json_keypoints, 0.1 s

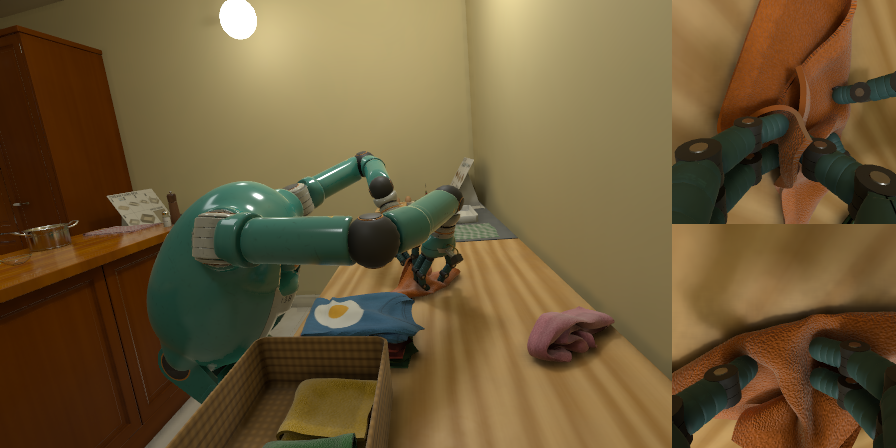R 515 45 803, -20 29 -94, -82 -57 0, 34, tips 0 -26 146, 12 24 146, -12 25 147. L 464 111 838, 32 -34 -88, 62 -63 47, 0, tips 0 10 146, 12 -5 147, -12 -5 148. Base. Camera 512 -887 1156, -24 95 -18, 97 22 -12
{"right": {"points": [538.3, 11.1, 916.0, 536.9, 60.8, 803.4, 492.7, 29.9, 803.3], "thumb": [0.0, -26.4, 145.6], "index": [11.5, 24.4, 146.0], "middle": [-11.5, 25.0, 146.8]}, "left": {"points": [425.5, 151.4, 943.8, 470.4, 104.5, 842.4, 458.0, 117.1, 833.0], "thumb": [0.0, 9.9, 146.5], "index": [11.5, -5.0, 147.5], "middle": [-11.5, -5.2, 148.0]}, "base": [0.0, 0.0, 0.000]}

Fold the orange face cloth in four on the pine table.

{"right": {"points": [538.2, 10.9, 911.9, 537.4, 61.1, 799.5, 492.3, 29.7, 799.2], "thumb": [0.0, -26.3, 145.6], "index": [11.5, 26.5, 147.8], "middle": [-11.5, 25.0, 146.9]}, "left": {"points": [421.4, 157.1, 944.9, 466.2, 110.2, 843.5, 453.8, 122.8, 834.1], "thumb": [0.0, -0.6, 142.4], "index": [11.5, 2.6, 144.4], "middle": [-11.5, 3.4, 143.9]}, "base": [0.0, -0.2, 0.000]}
